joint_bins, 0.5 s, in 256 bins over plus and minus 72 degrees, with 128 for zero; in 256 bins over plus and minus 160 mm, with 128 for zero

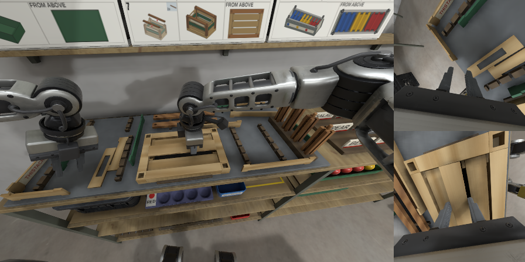R joints 95 7 -103 94 -94 75 166, 419 45 61, 15 3 -99, -97 -21 -16, 39. L joints 126 72 -132 130 -87 104 100, 273 359 108, -25 35 -90, 66 -62 -43, 29. Torso joints 410. Base. Camera 121 7 426, 71 6 -70, 8 -100 0

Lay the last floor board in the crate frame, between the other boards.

128 128 128 128 128 128 128 67 129 165 138 129 114 137 133 68 127 128 128 128
